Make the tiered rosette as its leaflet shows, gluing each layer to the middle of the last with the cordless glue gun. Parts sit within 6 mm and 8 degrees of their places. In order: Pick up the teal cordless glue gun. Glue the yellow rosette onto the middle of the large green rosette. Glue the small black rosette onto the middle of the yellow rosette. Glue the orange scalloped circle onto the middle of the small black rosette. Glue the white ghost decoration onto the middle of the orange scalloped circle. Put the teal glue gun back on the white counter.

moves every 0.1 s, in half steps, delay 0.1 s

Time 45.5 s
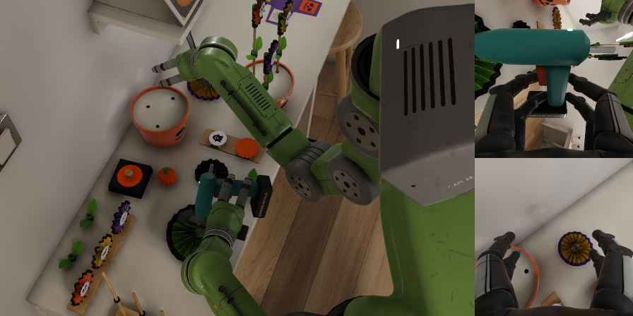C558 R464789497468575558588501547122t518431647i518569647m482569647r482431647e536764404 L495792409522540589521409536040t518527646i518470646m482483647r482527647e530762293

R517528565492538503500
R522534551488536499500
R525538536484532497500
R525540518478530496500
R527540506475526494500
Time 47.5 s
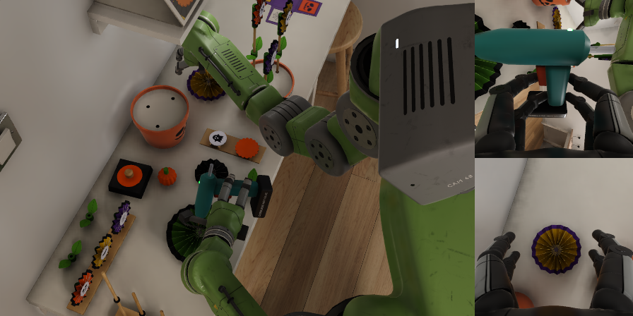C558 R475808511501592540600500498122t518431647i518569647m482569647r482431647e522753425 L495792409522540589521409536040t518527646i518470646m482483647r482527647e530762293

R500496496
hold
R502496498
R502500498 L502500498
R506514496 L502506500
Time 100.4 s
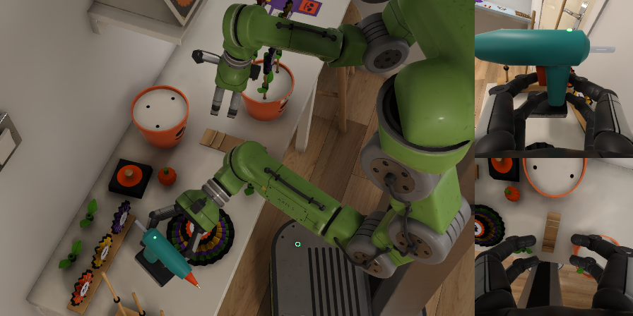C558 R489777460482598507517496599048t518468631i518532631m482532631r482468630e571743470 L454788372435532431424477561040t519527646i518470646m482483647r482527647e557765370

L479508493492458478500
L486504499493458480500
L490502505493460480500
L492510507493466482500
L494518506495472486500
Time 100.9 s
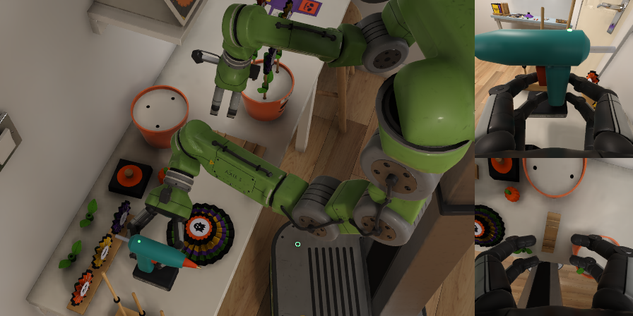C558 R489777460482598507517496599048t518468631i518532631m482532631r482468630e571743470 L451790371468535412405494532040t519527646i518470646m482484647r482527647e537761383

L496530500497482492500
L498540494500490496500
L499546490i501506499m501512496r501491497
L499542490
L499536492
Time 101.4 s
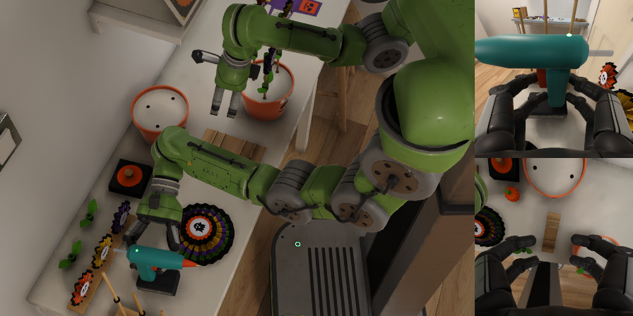C558 R489777460482598507517496599048t518468631i518532631m482532631r482468630e571743470 L450801370482534408402500520041t519527646i518470646m482484647r482528646e525757389

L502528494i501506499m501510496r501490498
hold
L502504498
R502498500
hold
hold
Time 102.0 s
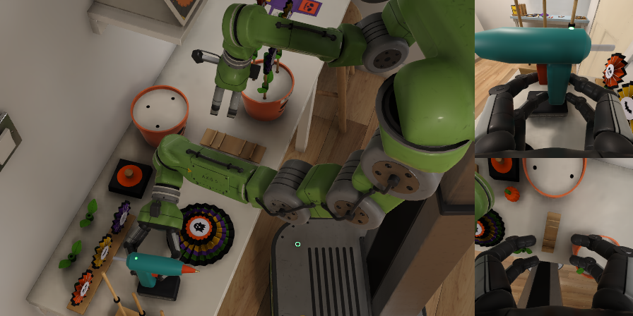C558 R489777460482598507517496599048t518468631i518532631m482532631r482468630e571743470 L450806369481534408402500520041t519528646i518470646m482484646r482528646e524757390

hold
hold
R502498498
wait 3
Lt500497500i501503500m501505499r501495499
Lt500499500i500501500m500501500r500499500
Lt500501500i500499500m500499500r500501500
Lt500502500i500499500m500498500r500502500
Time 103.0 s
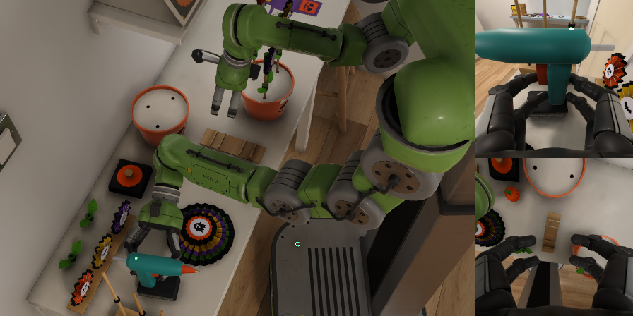C558 R489777460482598507517496599048t518468631i518532631m482532631r482468630e571743470 L450806369481534408402500520044t519529647i518468646m482483647r482529647e524757390

Lt500502500i500499500m500498500r500502500
Lt500503500i500499500m500497500r500502500
Lt500508500i500492500m500488500r500508500
Lt500511500i500486500m500478500r500511500
Lt500508500i500490500r500508500
Li500497500
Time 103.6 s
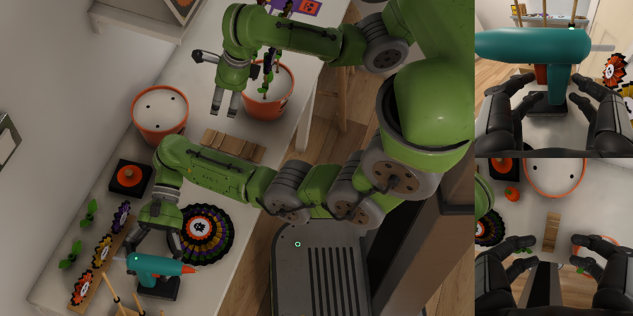C558 R489777460482598507517496599048t518468631i518532631m482532631r482468630e571743470 L450806369481534408402500520061t519537647i518460647m482471647r482537647e524757390

Li500503500
Lr500501500
hold
hold
L506488522
L509478543
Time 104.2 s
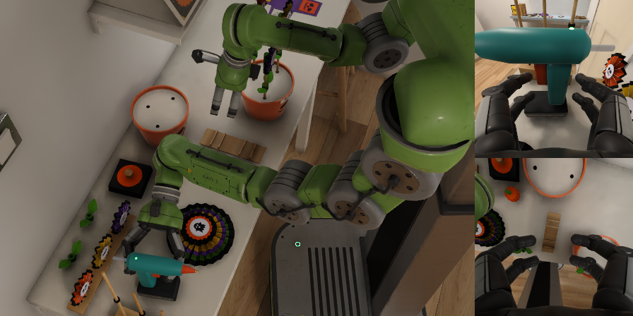C558 R489777460482598507517496599048t518468631i518532631m482532631r482468630e571743470 L450805369481534408402500520066t519541647i518458647m482460647r482541647e524757390

L510472553
L512470551
L511472539
L508478527
L505488514
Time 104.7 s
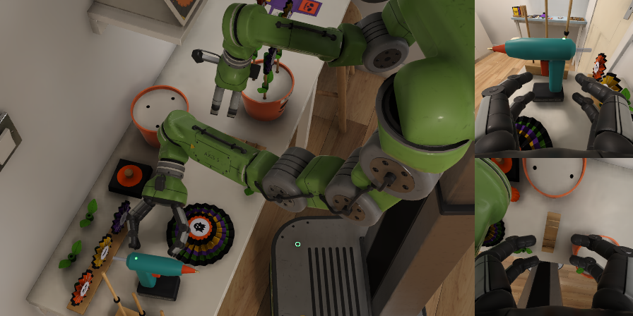C558 R489777460482598507517496599048t518468631i518532631m482532631r482468630e571743470 L452799382481534408402500520066t519541647i518459647m482460647r482541647e523754395

hold
hold
hold
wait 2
L502498496
hold
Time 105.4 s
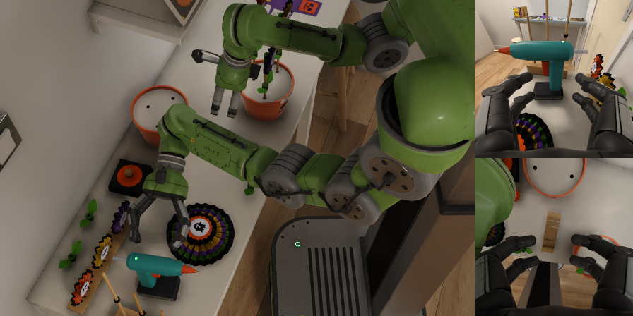C558 R489777460482598507517496599048t518468631i518532631m482532631r482468630e571743470 L453797383481534408402500520066t519541647i518459647m482460647r482541647e523754396

hold
hold
L504474500
L504448500
L502434500
L502436498
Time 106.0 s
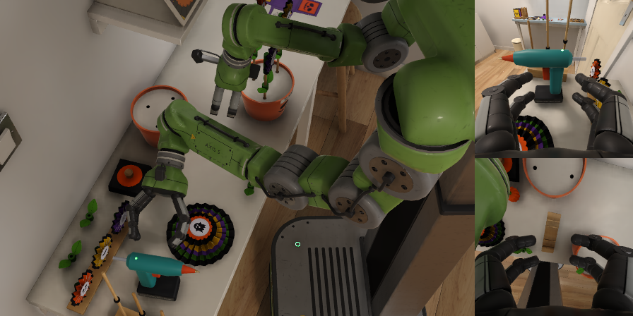C558 R489777460482598507517496599048t518468631i518532631m482532631r482468630e571743470 L453792383481534408402500520066t519541647i518459647m482460647r482541647e525753395

L502448498
L502462498
L500478500
hold
hold
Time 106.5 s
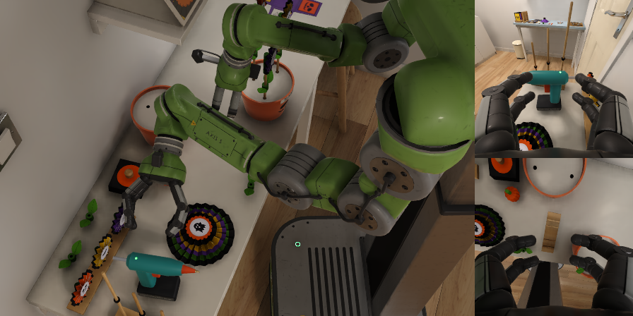C558 R489777460482598507517496599048t518468631i518532631m482532631r482468630e571743470 L453780383481535408402500520066t519541647i518459647m482460647r482541647e526750394

hold
hold
hold
hold
hold
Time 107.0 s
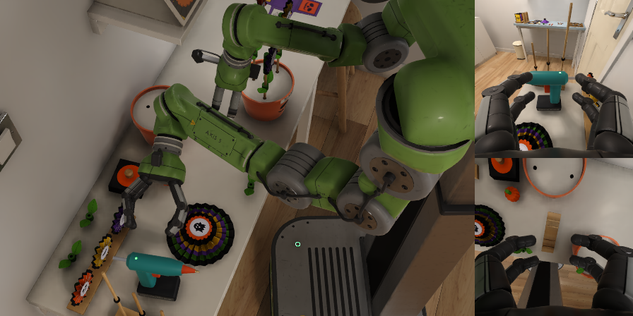C558 R489777460482598507517496599048t518468631i518532631m482532631r482468630e571743470 L453780383481534408402500520066t519541647i518459647m482460647r482541647e525750394

hold
hold
hold
hold
hold
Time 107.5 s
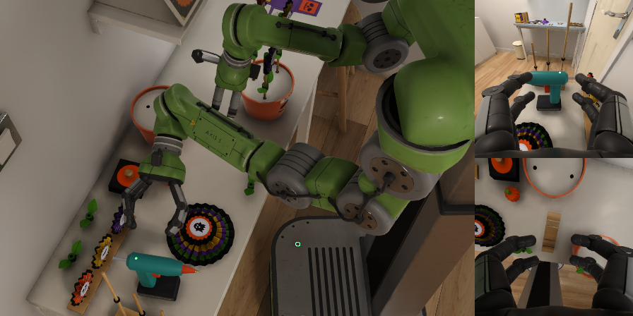C558 R489777460482598507517496599048t518468631i518532631m482532631r482468630e571743470 L453780383481534408402500520066t519541647i518459647m482460647r482541647e525750394

done
